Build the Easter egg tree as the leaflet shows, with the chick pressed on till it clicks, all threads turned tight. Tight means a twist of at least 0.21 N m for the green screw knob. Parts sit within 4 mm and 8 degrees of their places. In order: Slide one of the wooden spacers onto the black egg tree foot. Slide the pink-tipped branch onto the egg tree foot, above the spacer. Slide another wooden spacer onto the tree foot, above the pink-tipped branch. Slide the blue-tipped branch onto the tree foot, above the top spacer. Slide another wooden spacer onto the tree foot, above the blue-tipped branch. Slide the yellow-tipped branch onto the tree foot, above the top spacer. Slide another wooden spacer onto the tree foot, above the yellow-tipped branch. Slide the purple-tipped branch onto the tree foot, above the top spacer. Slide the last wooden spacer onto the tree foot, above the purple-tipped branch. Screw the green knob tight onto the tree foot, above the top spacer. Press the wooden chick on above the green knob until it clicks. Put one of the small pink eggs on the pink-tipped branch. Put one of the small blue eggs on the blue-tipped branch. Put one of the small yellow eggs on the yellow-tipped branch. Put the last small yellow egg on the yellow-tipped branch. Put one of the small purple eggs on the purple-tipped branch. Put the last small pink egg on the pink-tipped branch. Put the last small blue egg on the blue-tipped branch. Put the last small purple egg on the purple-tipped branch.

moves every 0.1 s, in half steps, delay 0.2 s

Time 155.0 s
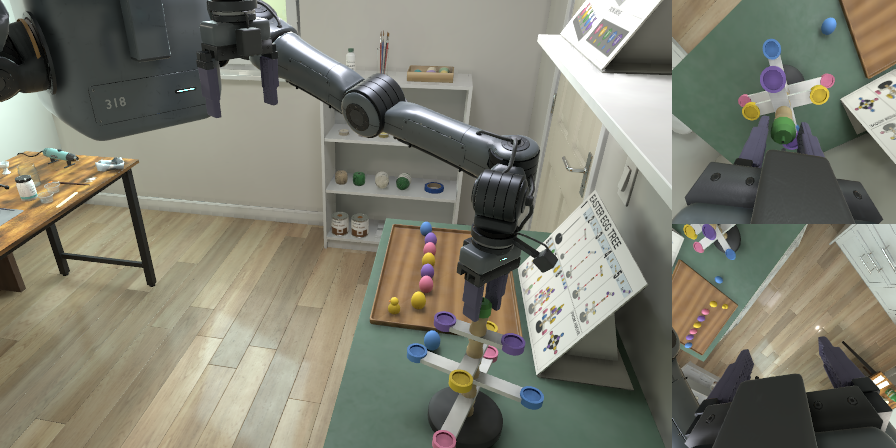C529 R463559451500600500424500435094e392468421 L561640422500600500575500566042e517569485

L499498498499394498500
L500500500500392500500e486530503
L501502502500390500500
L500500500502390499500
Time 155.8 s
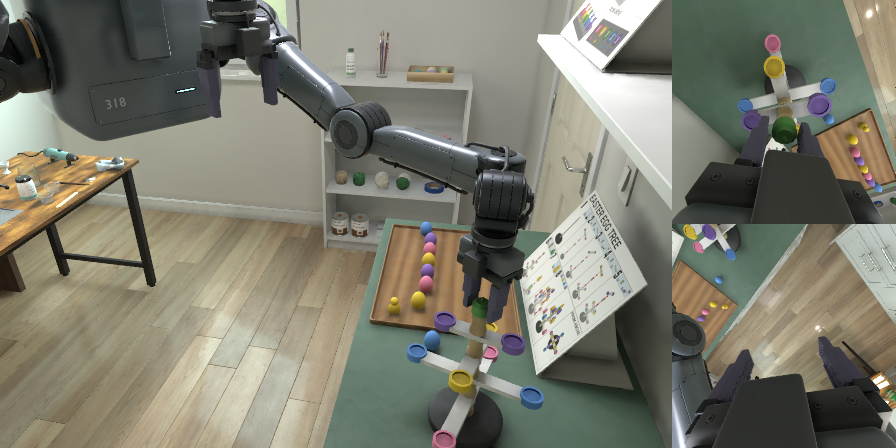C529 R463559451500600500424500435094e392468421 L561640422500600500428500570042e510582485

L500500500500392500500
L500500500502394499500
L499500498502394499500
L500500500499392498500
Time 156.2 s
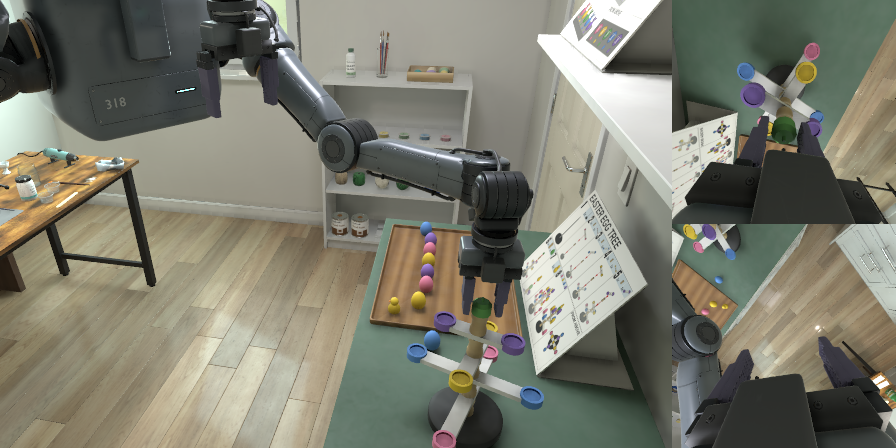C529 R463559451500600500424500435094e392468421 L561640422499600500400499494042e504589486

L501502502499392498500
L500502500500392500500
L501498497500394500500
L499498498499394498500
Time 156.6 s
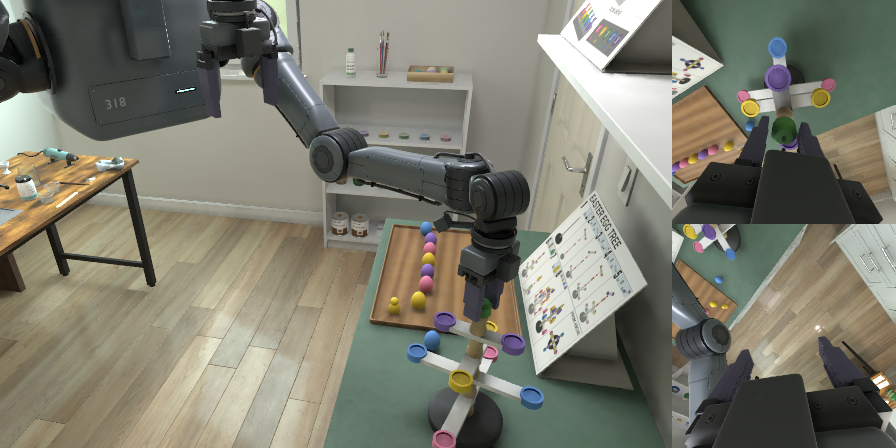C529 R463559451500600500424500435094e392468421 L561640422500600500438500421042e501593487

L498502501499392498500
L500502500500392500500
L502500499500392500500
L502498499500392500500
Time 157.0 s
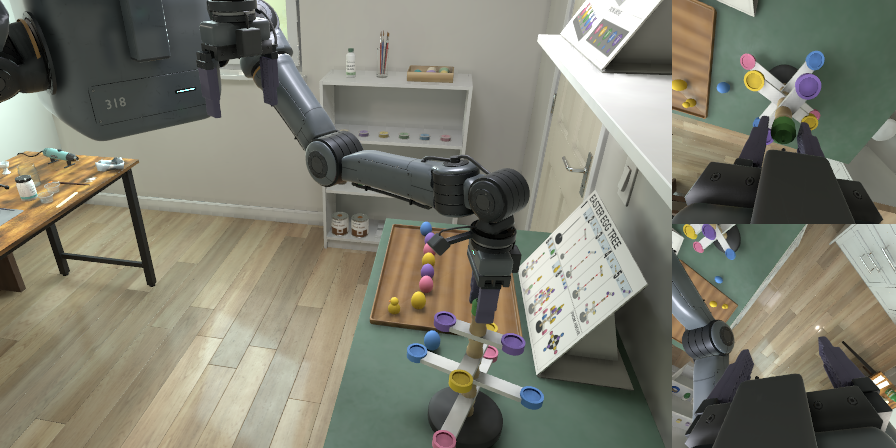C529 R463559451500600500424500435094e392468421 L561640422500600500517500401042e499595487

L500500500500394500500
L500498500500394500500
L500500500500392500500
L500502500502392499500
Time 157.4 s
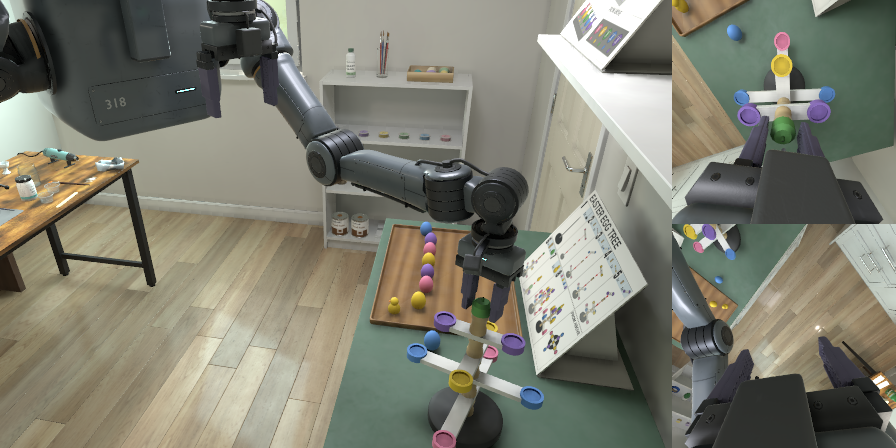C529 R463559451500600500424500435094e392468421 L561640422500600500584500446042e500594486

L500500500502392499500
L500498500500392500500
L500500500500394500500
L500500500500396500500
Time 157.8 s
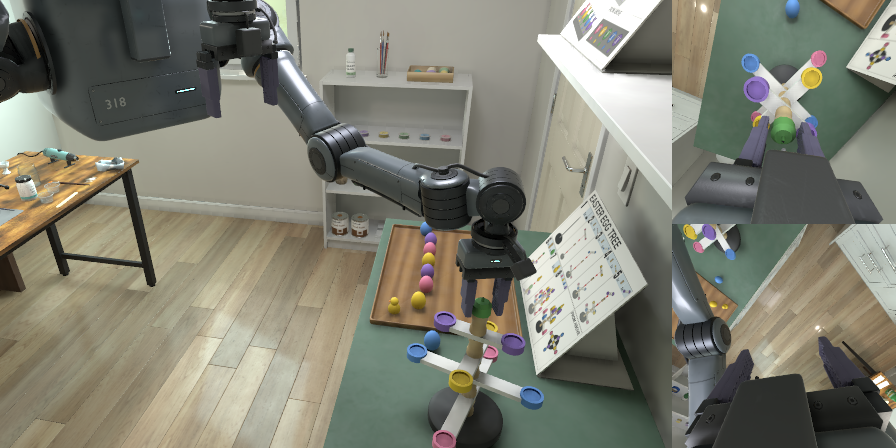C529 R463559451500600500424500435094e392468421 L561640422500600500596500527042e500589482

L500498500502410499500e499476481
L500500500502430499500
L500502500500460500500
L500500500
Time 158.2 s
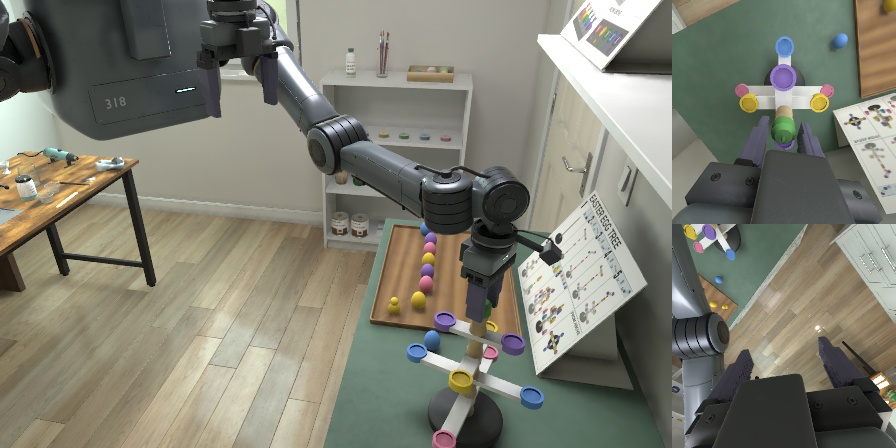C529 R463559451500600500424500435094e392468421 L561640422500600500557500582042e501584478

hold
L500500500502500499475
L500500500
hold
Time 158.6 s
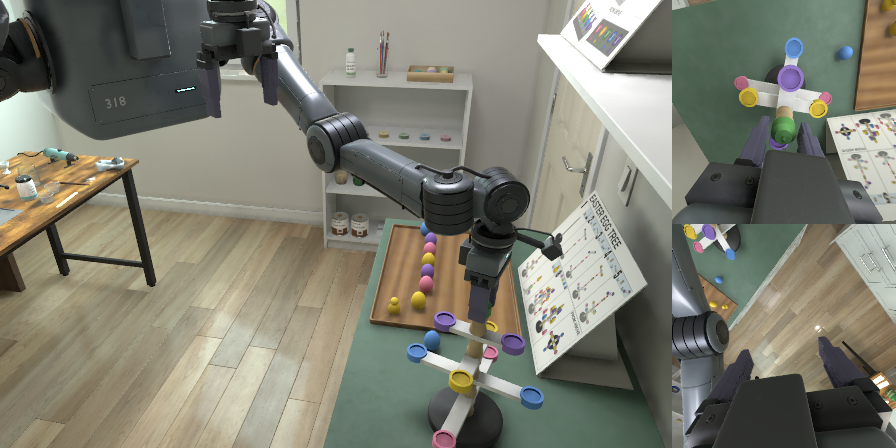C529 R463559451500600500424500435094e392468421 L561640422500600500552500585042e500583477

hold
hold
hold
L500500500498506501500
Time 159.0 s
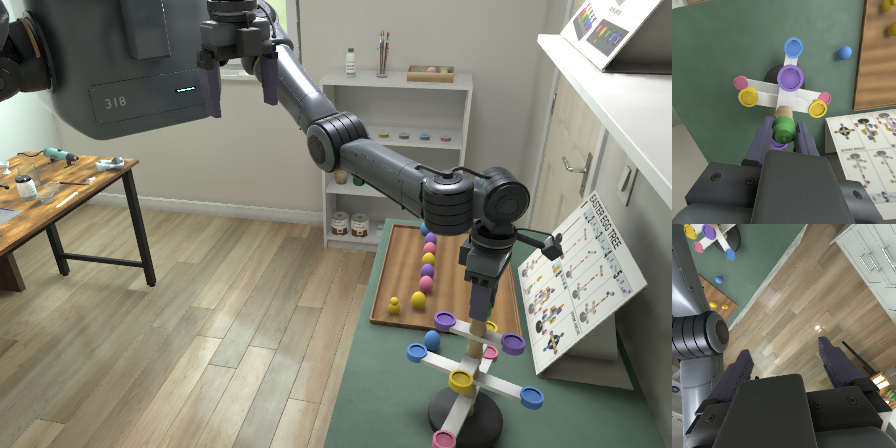C529 R463559451500600500424500435094e392468421 L561640422500600501552499585032e501583477

L500500500498530501500
L500500500500558500500
L500500500500584500500
L500500500500600500500
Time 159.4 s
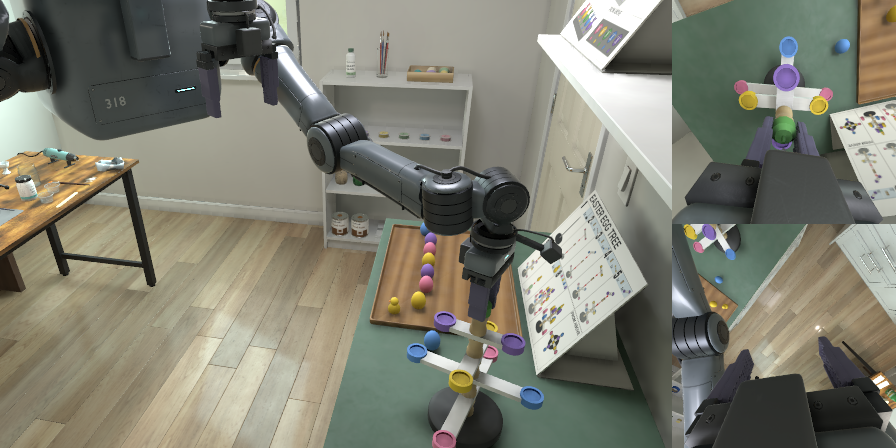C529 R463559451500600500424500435094e392468421 L561640422500600500570500571032e501585479

L500500500500608500500
L500500500500610500500
L500500500500608500500
L500500500500608500500
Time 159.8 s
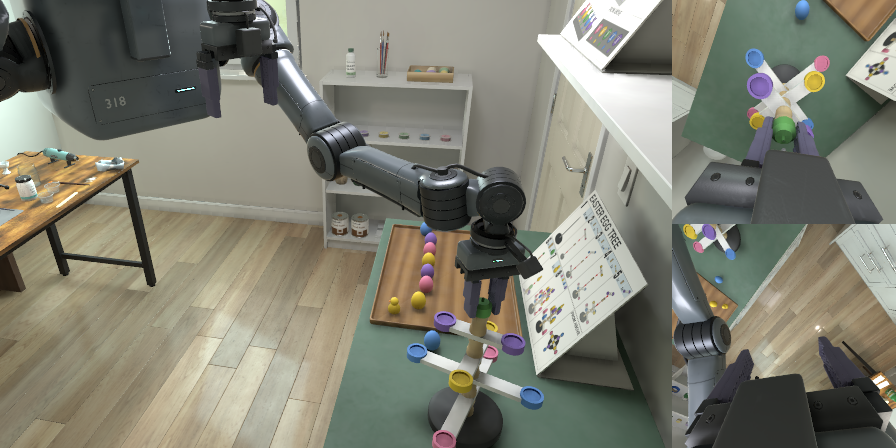C529 R463559451500600500424500435094e392468421 L561640422500600500600500498032e500591484

L500500500500608500500
L500500500500608500500
L500500500500608500500
L500500500502608499500
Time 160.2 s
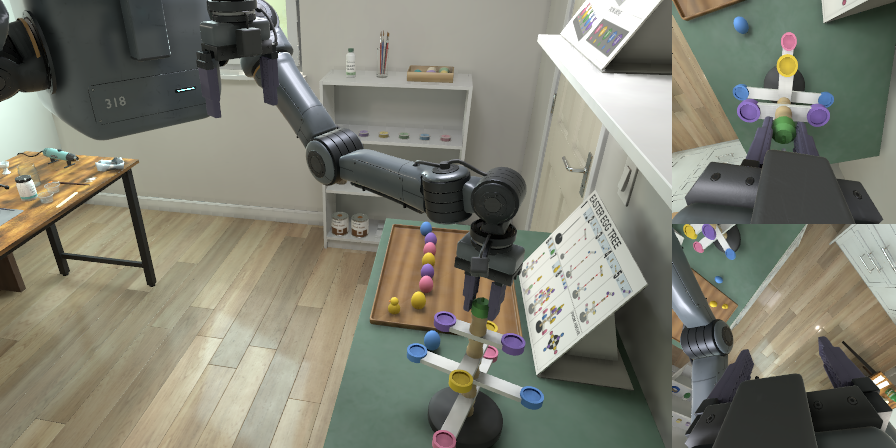C529 R463559451500600500424500435094e392468421 L561640422500600500573500432032e499594486

L502500499502608499500
L502500499500608500500
L502500499500608500500
L502500499500608500500
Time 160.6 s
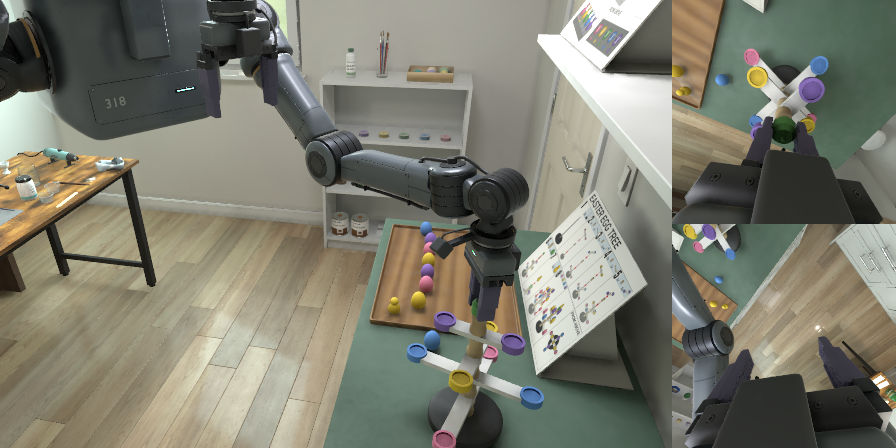C529 R463559451500600500424500435094e392468421 L561640422500600500488500401032e499595487

L502502499502606499500
L502502499502608499500
L502502499500608500500e519478493
L502502499500608500500
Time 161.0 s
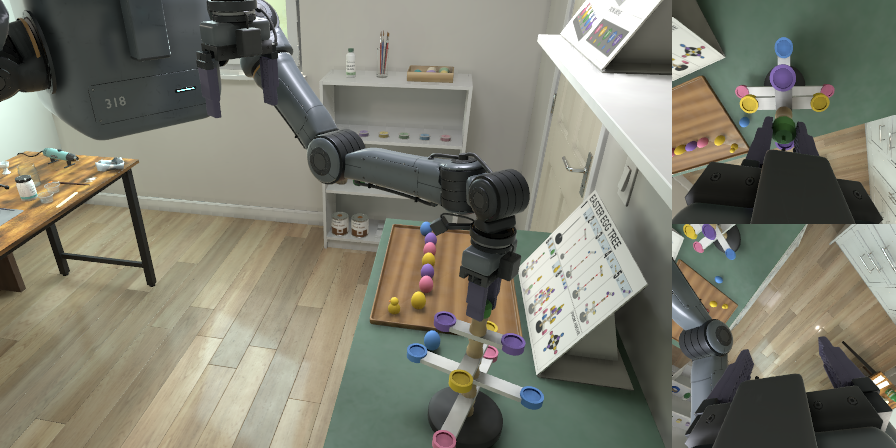C529 R463559451500600500424500435094e392468421 L561640422500600500418500443032e501593487

L501502497502608499500
L501502497502606499500
L499502498500606500500
L499502498500608500500
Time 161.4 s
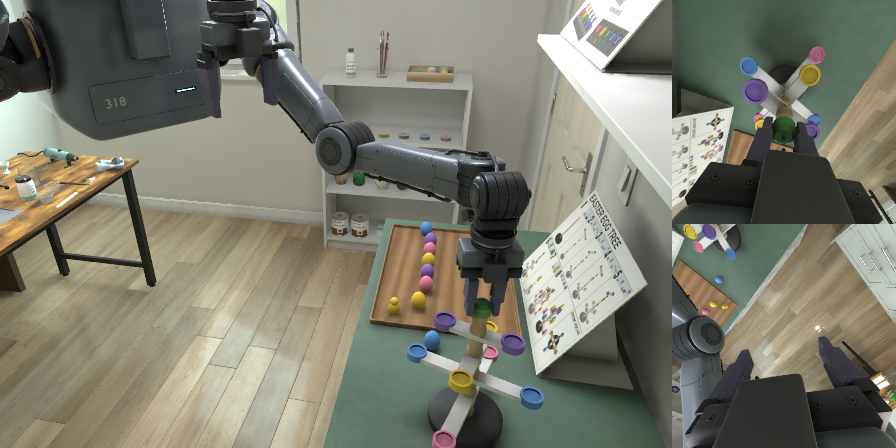C529 R463559451500600500424500435094e392468421 L561640422500600500403500522032e506587486

L499502498500608500500
L499502498500608500500
L499502498500608500500
L499502498500608500500
